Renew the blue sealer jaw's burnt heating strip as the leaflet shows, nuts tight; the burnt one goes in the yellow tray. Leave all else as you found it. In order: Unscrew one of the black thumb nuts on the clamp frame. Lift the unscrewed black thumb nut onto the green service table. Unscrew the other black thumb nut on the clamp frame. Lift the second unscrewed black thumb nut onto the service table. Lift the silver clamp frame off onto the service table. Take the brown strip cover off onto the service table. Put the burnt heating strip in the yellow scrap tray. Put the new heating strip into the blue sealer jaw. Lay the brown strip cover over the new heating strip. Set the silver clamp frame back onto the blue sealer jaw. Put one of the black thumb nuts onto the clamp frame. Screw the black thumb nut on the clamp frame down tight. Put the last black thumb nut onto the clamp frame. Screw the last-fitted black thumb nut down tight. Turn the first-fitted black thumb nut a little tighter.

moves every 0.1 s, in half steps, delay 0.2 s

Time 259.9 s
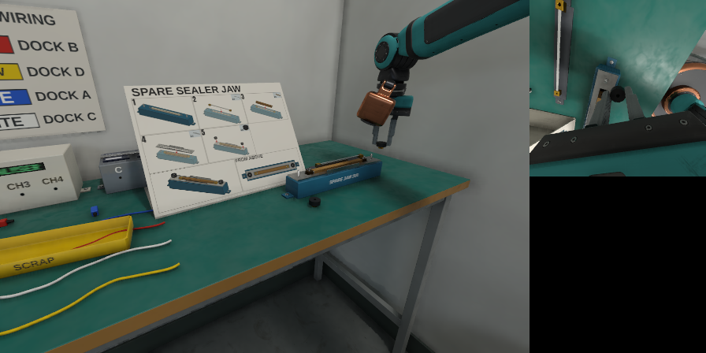C522 R585546419500600500576500435026

R523564464500646500500
R517572474501646502500
R512578480500640500500
R507574487500610500500
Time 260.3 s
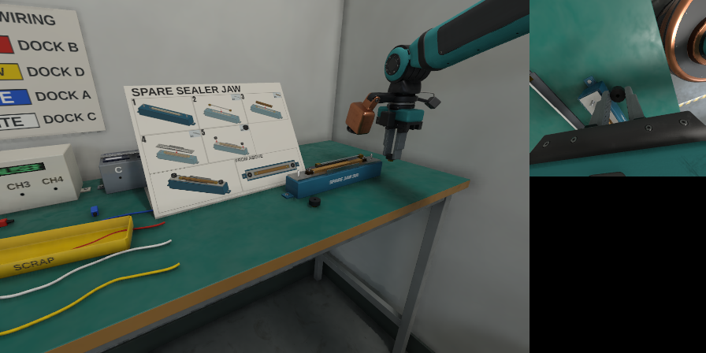C522 R589555413500600500507500400026

R504564492502574499500
R502542496502540499500
R500520497503518500516
hold
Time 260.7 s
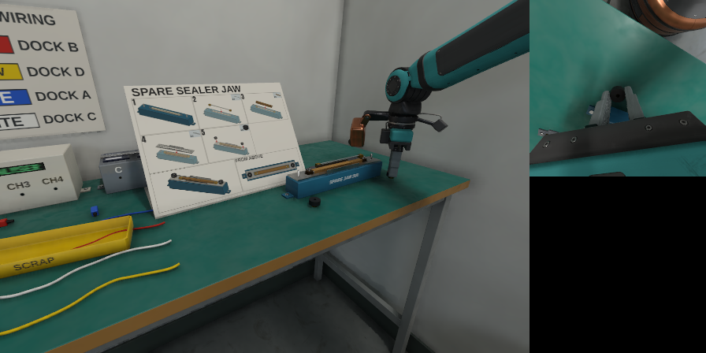C522 R590566412500600499458500409026

hold
hold
R500498497500500500500
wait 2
R497476500502512503500
R489452499505528506500
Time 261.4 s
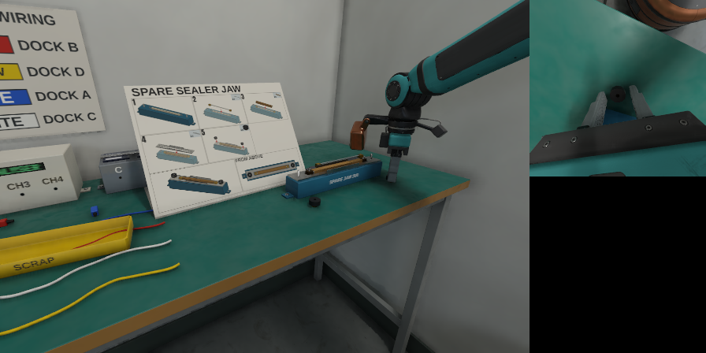C522 R590567412500600500455500411042

R464430500512562516500
R440424499520592522500
R426436500527610524500
R422448498530614522500
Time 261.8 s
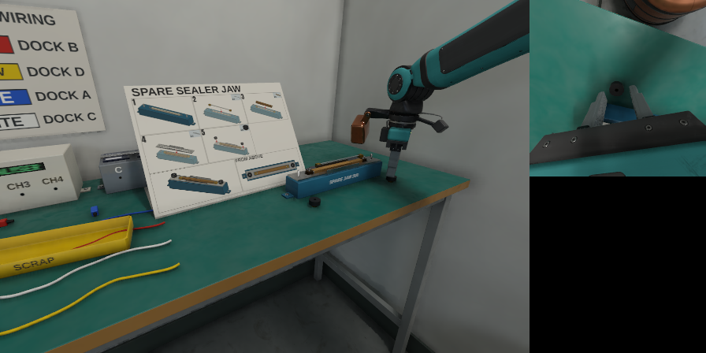C522 R588560412496600504439501421042

R426462500531608516518
R432472498532600511500
R438478499531594506500
R442480498531592504500
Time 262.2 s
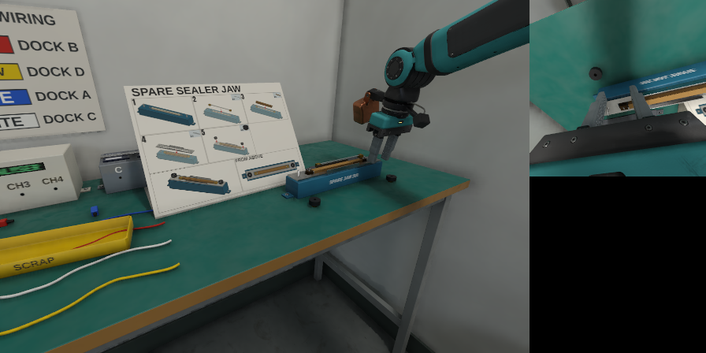C522 R576552412494597523405501469055

R445484498530590499500
R446486497530588496500
R445488495529588492500
R441488493528594488500
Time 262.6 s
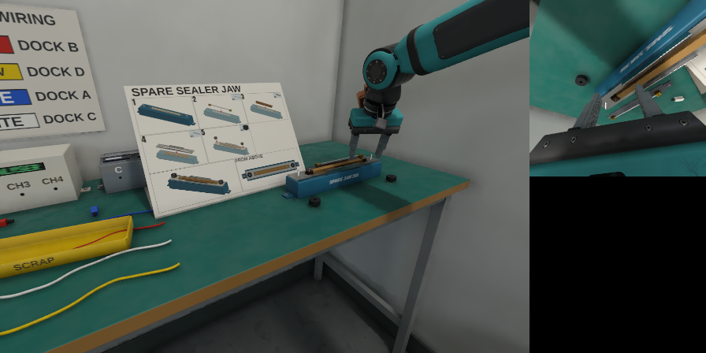C522 R567550412509592538402501519060

R434490491528598483500
R433496489525596480500
R436500487521586481500
R452504487515566483500
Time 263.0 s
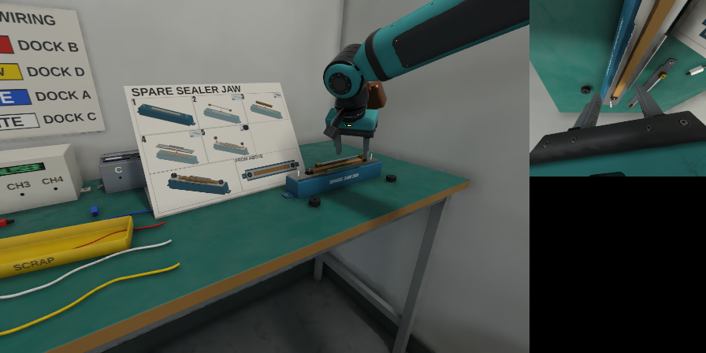C522 R557548411535585541423501564060

R470504491
R488502494503520495500
hold
hold
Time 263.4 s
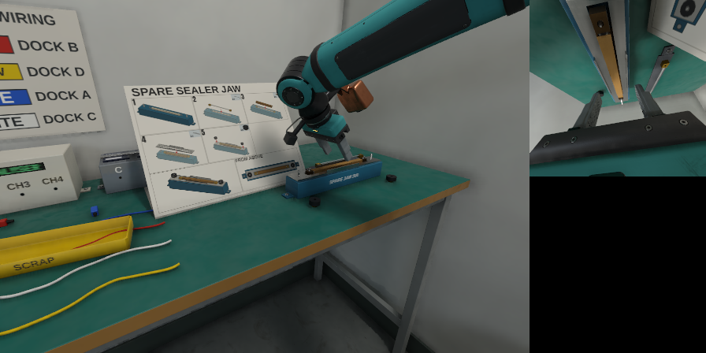C522 R550549410554578532449500586060

hold
hold
hold
hold
hold
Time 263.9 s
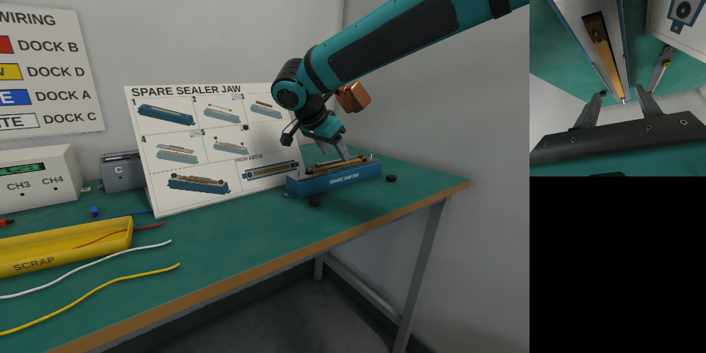C522 R549549410555577531451500587060

R504498499
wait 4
R511510504
R517524509500502500500
R520536509
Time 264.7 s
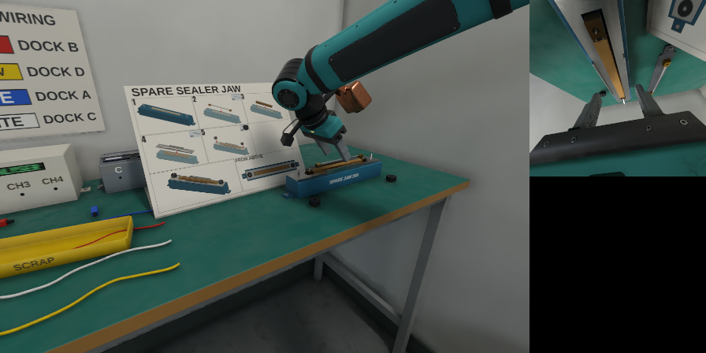C522 R550550410555577531451500587060

R513538507
R507526502
R504514499
hold
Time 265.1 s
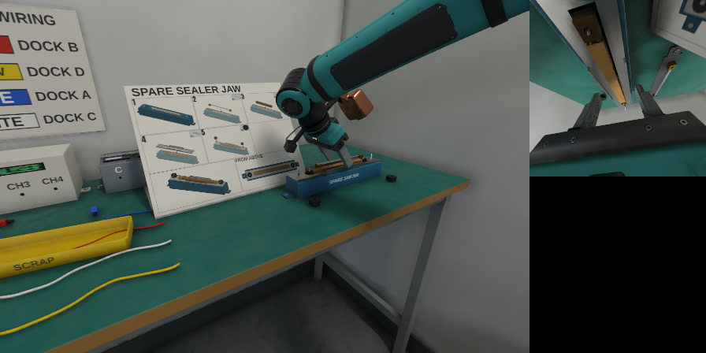C522 R552555411555577531452500588060

hold
R502498499498500501460
R500498500498500501460
R500498500500500500460
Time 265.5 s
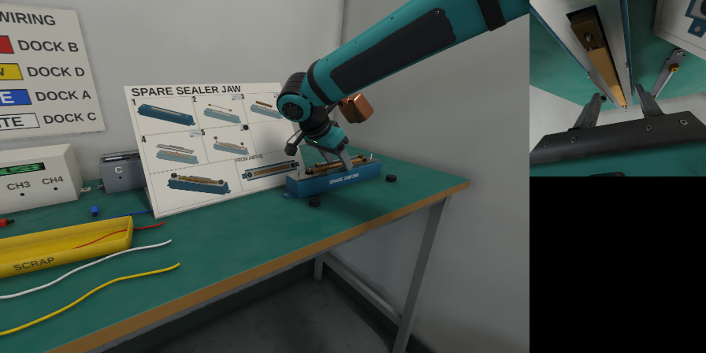C522 R553556411555578531452500588058

R502498499500500500490
R502498499500500500490
R502498499500500500490
hold
hold
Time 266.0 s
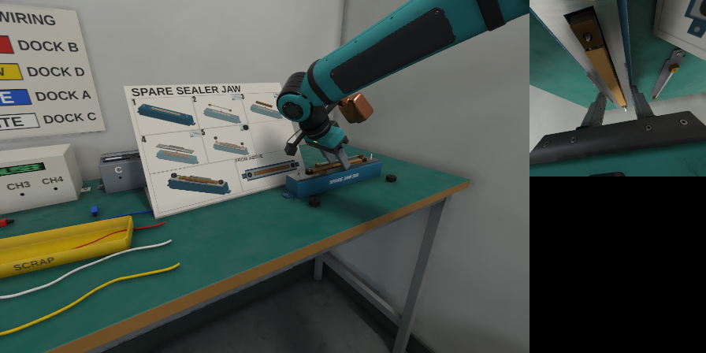C522 R553556411555578530452500588043

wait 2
R502476499
R502452496
R506430488
R516426472
R534450440
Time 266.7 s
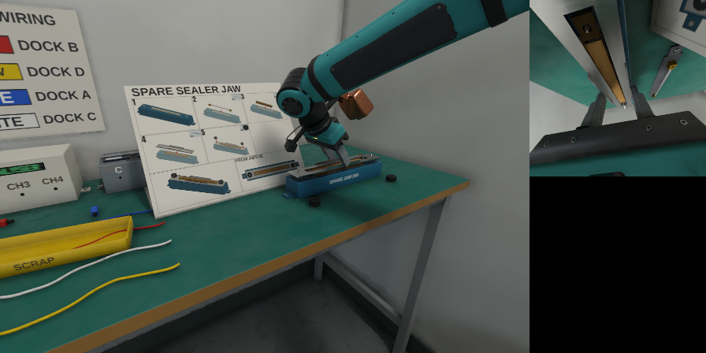C522 R553550411555578530452500588043

R553482406
R566526381
R573560370
R568588380
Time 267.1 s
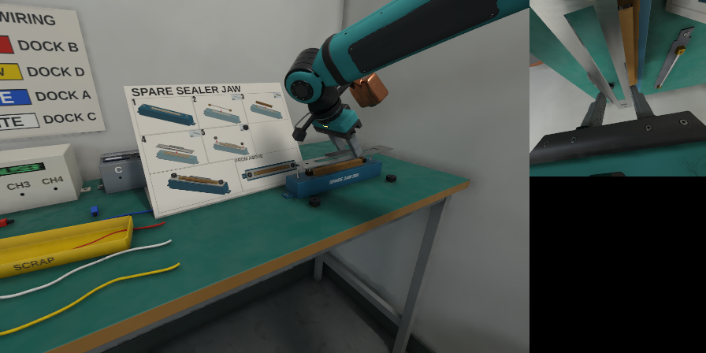C522 R559546399555577531451500587043

R560602396
R542596428
R525580457
R511550481
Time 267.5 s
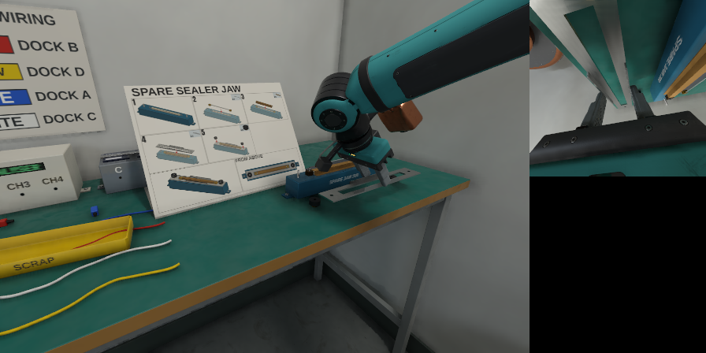C522 R569561383555577531451500587043

R504526492500500500517
hold
hold
hold
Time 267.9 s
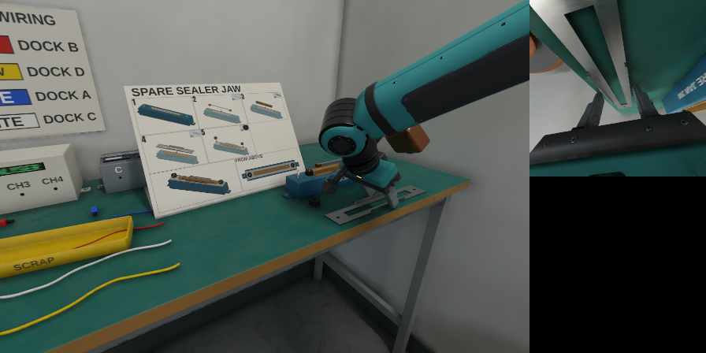C522 R570567380555577531452500588060

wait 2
R498478501
R495456507
R481434528
R464422554
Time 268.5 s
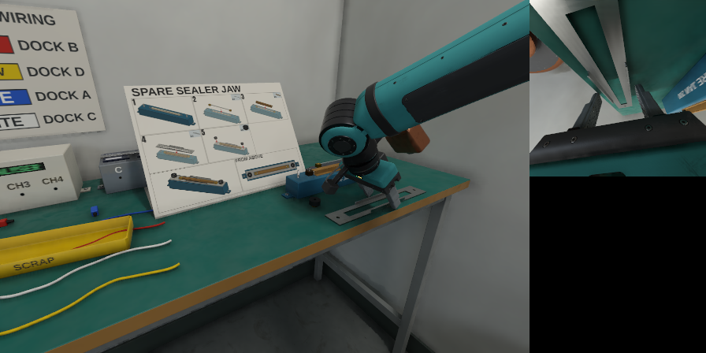C522 R570565381555577531451500587060

R445426582
R431434603500500500468
R425446611
R426460612
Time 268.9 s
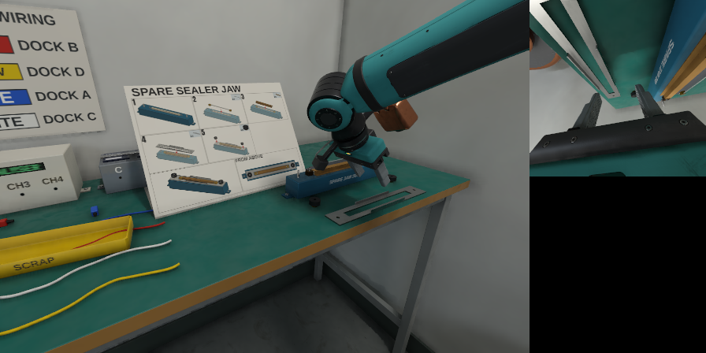C522 R561553393555578530452500588035

R437476594
R452490574
R471496544
hold
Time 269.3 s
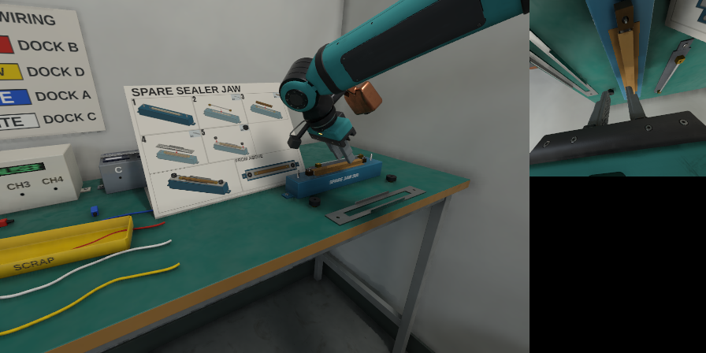C522 R552549407555578530452500588028

hold
hold
hold
hold
hold
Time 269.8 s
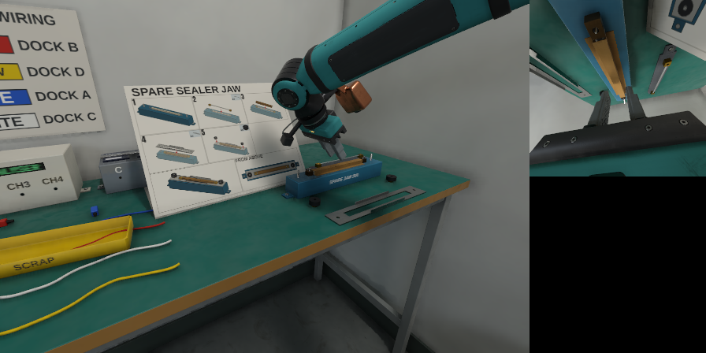C522 R550549410555578531451500587028

R511512504
R517524509
R519536511
R513536507
R507526502500498500500
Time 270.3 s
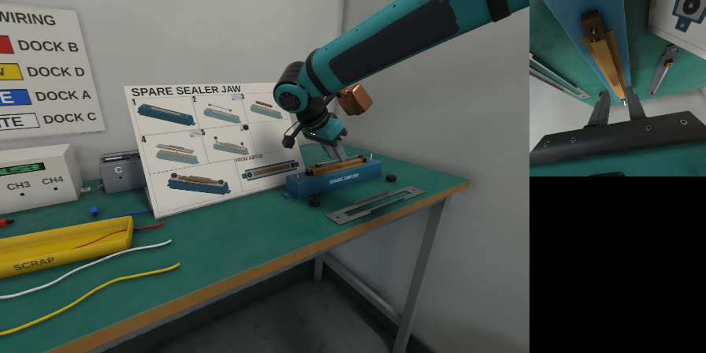C522 R552552411555578531452500587028

R504514499
hold
R502500499
hold
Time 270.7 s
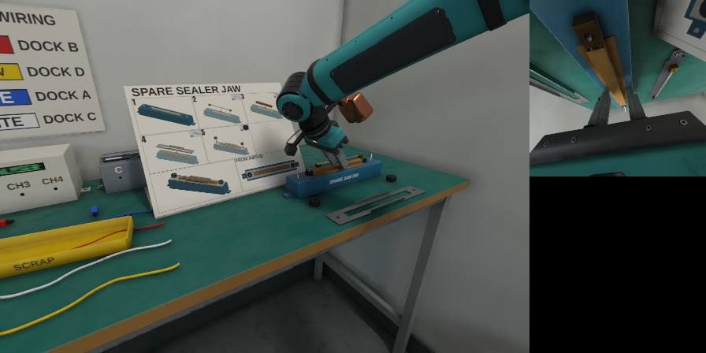C522 R552556411555577531451500587028

R500498500500500500472
hold
hold
R502498499
hold
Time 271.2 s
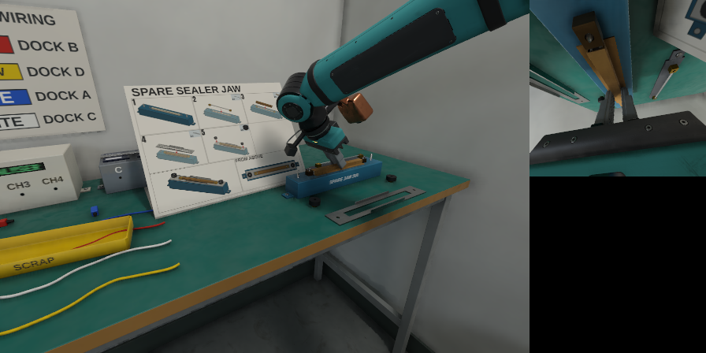C522 R552556411555577531451500587013

hold
R502478499
R502460496
R510450484
R521460465
R536494439
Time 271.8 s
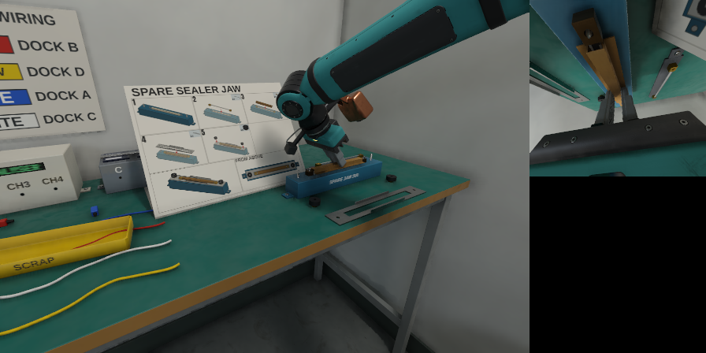C522 R553552411555578531451500587013

R548530419
R550568415
R544588424
R530586448
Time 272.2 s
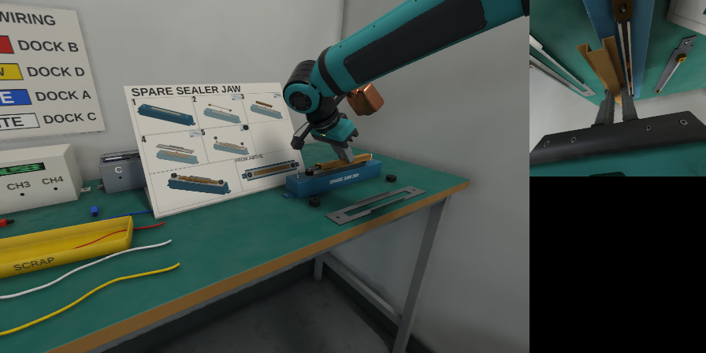C522 R558552402555577531451500587013

R515570470
R507544487
R503522495498500501515
hold
